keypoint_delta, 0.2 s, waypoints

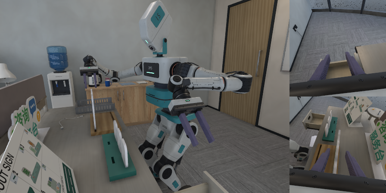R -382 197 1126, 24 68 -69, -95 0 -32, 53. L 193 284 505, 24 64 -73, -95 0 -32, 54. Base. Camera 1208, 0 24 97, 100 2 0

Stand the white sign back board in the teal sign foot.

R500500500 L500500501499499499499499498 B500500500
